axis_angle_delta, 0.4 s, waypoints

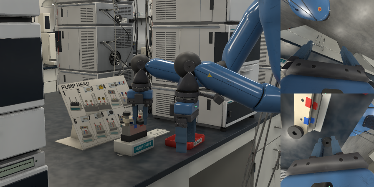R 523 -15 148, 0 1 -100, -97 -22 0, 28. L 264 287 182, 0 0 -100, 0 100 0, 94. Base. Camera 16 1274 506, 36 -92 -18, -93 -37 0

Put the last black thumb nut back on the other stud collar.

right position: 2.3 -6.2 4.5; rotation: 0.00 -0.01 1.00 42.6; gripper: 0.1
left position: 0.0 0.0 0.0
base: 0.0 0.0 0.0
